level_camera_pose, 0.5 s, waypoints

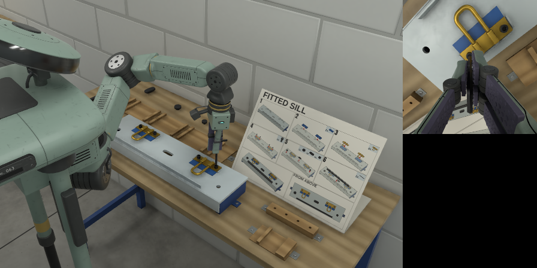R 48 826 1075, -5 100 -1, -16 0 99, 5. Base. Camera 976, 0 59 81, 100 -1 0
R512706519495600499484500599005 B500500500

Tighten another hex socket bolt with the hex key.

R513705518498600495403500526000
